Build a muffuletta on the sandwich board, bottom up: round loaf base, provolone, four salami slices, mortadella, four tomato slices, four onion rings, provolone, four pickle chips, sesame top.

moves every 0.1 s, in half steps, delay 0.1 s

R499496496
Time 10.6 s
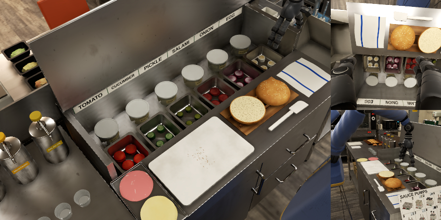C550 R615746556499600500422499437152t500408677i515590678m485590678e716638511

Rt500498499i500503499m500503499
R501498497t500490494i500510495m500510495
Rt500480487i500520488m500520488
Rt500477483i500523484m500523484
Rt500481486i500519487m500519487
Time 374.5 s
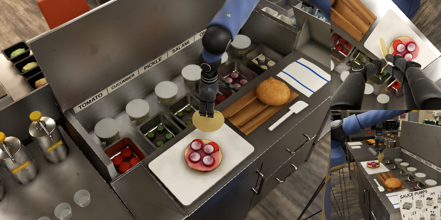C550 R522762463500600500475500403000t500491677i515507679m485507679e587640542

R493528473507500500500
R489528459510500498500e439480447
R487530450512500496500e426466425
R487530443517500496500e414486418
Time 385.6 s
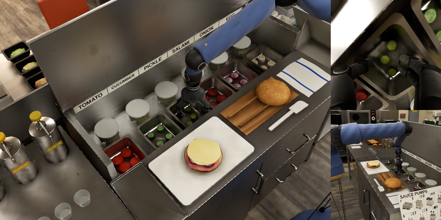C550 R509825514498600500401498511066t500456676i515544678m485544678e602684544

Rt500502500i500498500m500498500
Rt500505499i500495499m500495499
Rt500501500i500499500m500499500
Rt500505499i500496499m500496499
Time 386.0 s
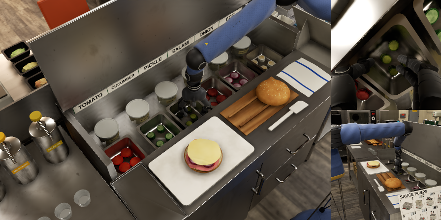C550 R510824514499600500401499511058t500459676i515540678m485539678e602684544

R501498497t500500501i500499500m500501500
Ri500500501m500501500
Ri500501501
Rt500499500
R502498499
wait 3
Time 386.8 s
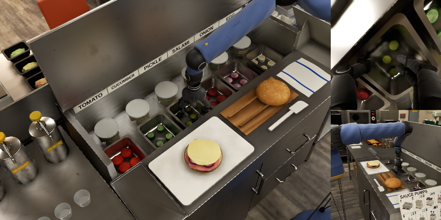C550 R510825514499600500401499511056t500460677i515539679m485538678e602684544

R506500501500494500500t500505500i500494499m500495500
R508504502501488502500
R506516501501490502500t500505500i500494500e496510498
R503526501t500505500i500495500m500496500e490518492
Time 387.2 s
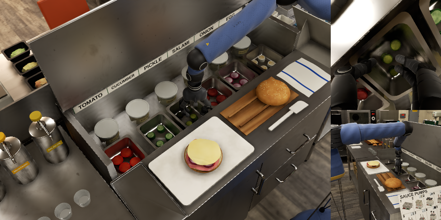C550 R511826515498600500400498506048t500464677i515534678m485535678e603684545

R501528497t500504500m500496500
R502522496t500502500i500499500m500499500
R501510497t500502500i500498500m500499500
Rm500499500
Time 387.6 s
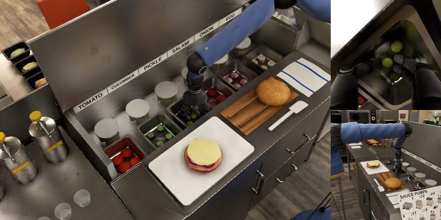C550 R511831515498600500400498505040t500469677i515530678m485531678e601687544

hold
R499498498t500501500i500498500m500498500
R501498497t500501500
R503500498t500502500
R503498498i500499500m500499500
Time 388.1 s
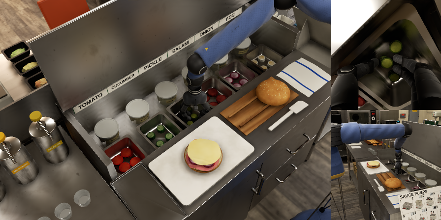C550 R511832515498600500400498505036t500470677i515528678m485530678e601688544

Ri500499500m500499500
Rt500501500i500498500m500498500
hold
Rt500501500
Rt500501500i500499500m500499500
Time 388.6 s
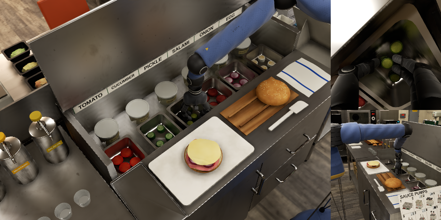C550 R511832515498600500400498505032t500472676i515526678m485528678e602688544

Rt500503500i500497500m500498500
Rt500505500i500496500m500496500
Ri500496500
Rt500499500i500499500m500500501
R501496497t500502499m500499500
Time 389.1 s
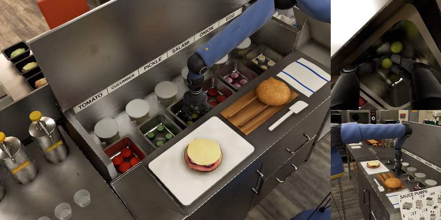C550 R511832515498600500400498505026t500476677i515523678m485525678e602688544

hold
Rt500503499i500499499
Ri500498499
hold
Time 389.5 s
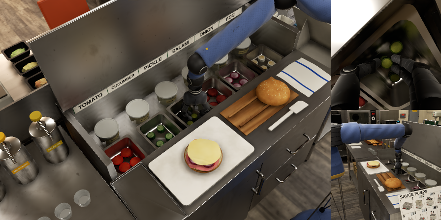C550 R511832515498600500400498505026t500476676i515523678m485526678e602688544

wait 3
R501496497
R501492497
R501486497
R499482498
